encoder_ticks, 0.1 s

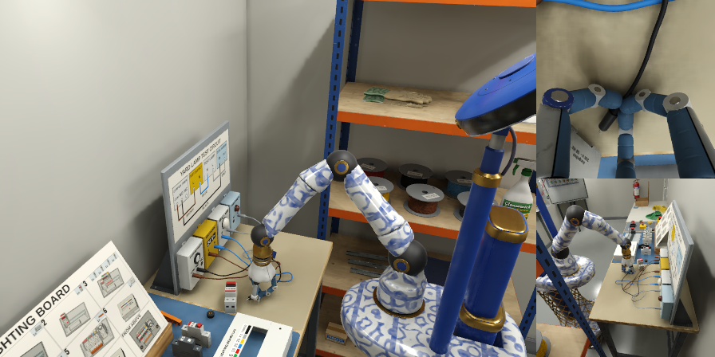R joints 15 39 32 109 -31 40 -110, 498 76 -1, 1 0 -100, -82 57 -1, 0, tips 0 -13 132, 1 1 131, -9 5 131. Torso joints 522. Base. Camera 119 1094 1013, 30 -84 -46, -94 -34 1
2222,2491,2414,3289,1693,2508,796,0,0,-13,132,1,1,131,-9,5,131,522,0,0,2048

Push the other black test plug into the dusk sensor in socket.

2234,2472,2429,3286,1708,2529,785,3,0,1,122,-16,-9,114,7,-4,117,522,0,0,2048
